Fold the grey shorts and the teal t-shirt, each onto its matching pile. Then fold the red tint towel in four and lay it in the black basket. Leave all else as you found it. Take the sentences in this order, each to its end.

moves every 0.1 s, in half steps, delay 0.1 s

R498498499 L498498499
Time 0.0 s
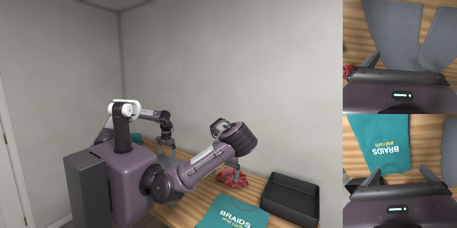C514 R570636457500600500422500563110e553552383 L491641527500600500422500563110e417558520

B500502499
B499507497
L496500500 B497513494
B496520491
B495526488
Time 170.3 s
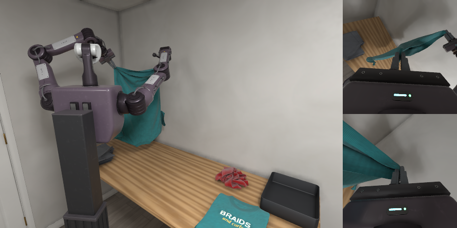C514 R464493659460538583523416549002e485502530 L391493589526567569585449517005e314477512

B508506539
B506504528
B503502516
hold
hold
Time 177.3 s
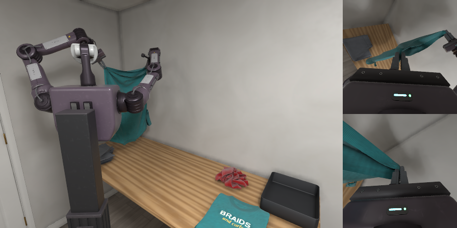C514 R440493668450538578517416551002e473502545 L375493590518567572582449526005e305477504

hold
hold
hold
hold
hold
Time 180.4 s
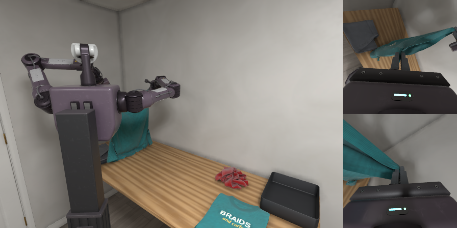C514 R446545664450536579518415550002e503530537 L380545586517576563584455531005e299488517

R521538477496500498500 L521538477495500502500
R521538477496500498500 L521538477495500502500
R521538477496500498500 L521538477496500500500
R521538477497500496500 L521540475496500500500
R521540475497500496500 L521540475495500502500e530500520
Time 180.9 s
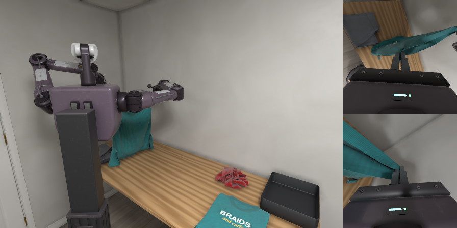C514 R452555660451539578517417553002e508534531 L386555581515578560584458533005e305488523

R522540473496500498500 L524540474495502502500e535500520
R524540474496500498500 L524542474495500502500e536504522
R524540474496500498500 L524542474495500502500e537506525
R524540474496500498500 L524540474496500500500e537506525
R524540474496498496500 L522540473496500500500e538508523
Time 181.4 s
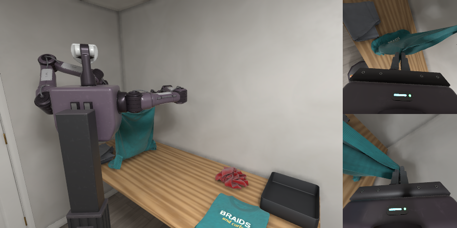C514 R460568653452543577515418555002e513537525 L394568574514582556585461535005e315488528

R524540474 L522542473495500502500e540510522
R521538475496500498500 L523540476495500502500
R518532478 L519530480496500500500
R513520484498500499500 L513520484
R504510491 L503510490
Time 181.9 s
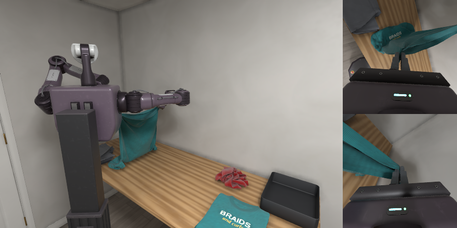C514 R467579647453546575514420558002e516540520 L401579569514584552585464537005e324490534

hold
hold
L497498496
hold
hold
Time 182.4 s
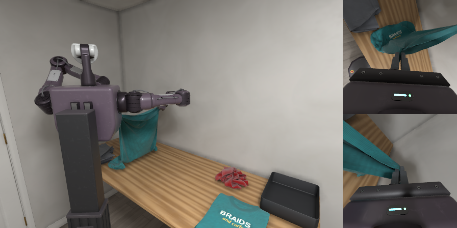C514 R468581646453547575513420558002e517540519 L402581568514585552585463537005e326490534

R499494497
R498492499
L497498496
hold
hold
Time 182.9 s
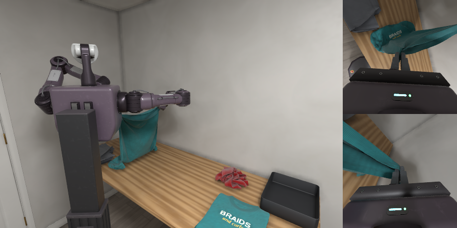C514 R468580647453546575513420558002e517540519 L402581568514585552585463537005e326490534

hold
hold
hold
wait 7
B496495500
B487486500
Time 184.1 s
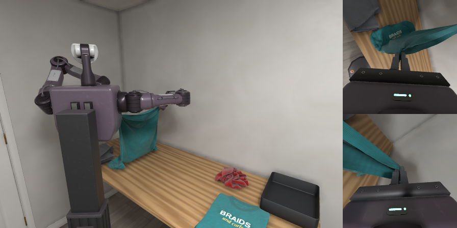C514 R468580647453547575513420558002e517540519 L402581568514585552585463537005e326490534

B477475501
B470467500
L513494484501500503500 B464461500
R511498492500500500500 B461458500
R500500500 B463458501
